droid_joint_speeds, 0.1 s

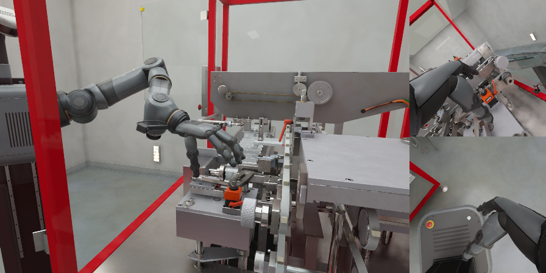R joints -31 6 -14 69 32 -33 25, 129 -178 481, -32 65 -69, 65 -38 -66, 96, tips 17 -13 122, 29 106 124, 6 107 125, -18 107 121. L joints 27 118 -45 126 27 -49 103, 567 479 1143, 37 25 -90, -77 -46 -44, 96, tips 17 13 122, 29 -106 123, 6 -107 125, -18 -107 121. Torso joints 702. Camera 1084 181 1356, -86 45 -23, 46 89 1

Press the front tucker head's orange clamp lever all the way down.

[0.00, 0.00, 0.00, 0.00, 0.00, 0.00, 0.00, 0.00, 0.000, 0.000, 0.000, 0.000, 0.000, 0.000, 0.000, 0.000, 0.000, 0.000, 0.000, 0.000, -0.05, 0.15, -0.13, 0.01, -0.21, 0.16, 0.28, 0.00, 0.000, 0.000, 0.000, 0.000, 0.000, 0.000, 0.000, 0.000, 0.000, 0.000, 0.000, 0.000, 0.000]
